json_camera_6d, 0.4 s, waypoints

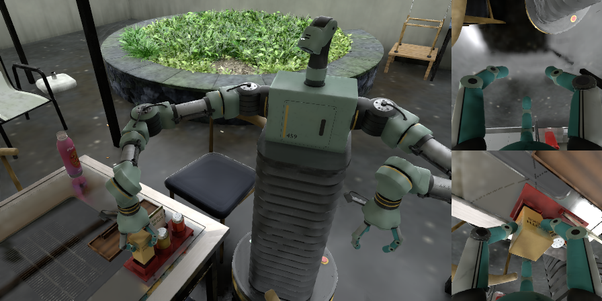R -272 289 955, 1 82 58, 55 -49 68, 47, tips 0 -25 146, 30 18 146, -30 17 146. L 410 254 863, 0 82 58, 14 -57 81, 70, tips 0 44 147, 37 -21 146, -37 -21 147. Base. Camera 1660, -1 -82 -57
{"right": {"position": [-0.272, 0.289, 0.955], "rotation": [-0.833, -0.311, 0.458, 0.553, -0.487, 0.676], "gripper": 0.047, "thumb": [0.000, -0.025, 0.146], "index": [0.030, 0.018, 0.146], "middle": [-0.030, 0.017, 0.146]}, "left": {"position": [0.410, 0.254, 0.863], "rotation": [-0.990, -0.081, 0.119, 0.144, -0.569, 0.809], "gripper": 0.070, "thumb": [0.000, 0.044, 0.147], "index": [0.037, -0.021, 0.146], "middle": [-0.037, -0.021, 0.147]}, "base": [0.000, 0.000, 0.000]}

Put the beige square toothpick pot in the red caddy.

{"right": {"position": [-0.273, 0.301, 0.960], "rotation": [-0.819, -0.328, 0.470, 0.573, -0.499, 0.650], "gripper": 0.032, "thumb": [0.000, -0.022, 0.145], "index": [0.013, 0.014, 0.141], "middle": [-0.013, 0.014, 0.141]}, "left": {"position": [0.410, 0.255, 0.863], "rotation": [-0.990, -0.081, 0.119, 0.144, -0.570, 0.809], "gripper": 0.070, "thumb": [0.000, 0.044, 0.147], "index": [0.037, -0.021, 0.147], "middle": [-0.037, -0.021, 0.147]}, "base": [0.000, 0.000, 0.000]}
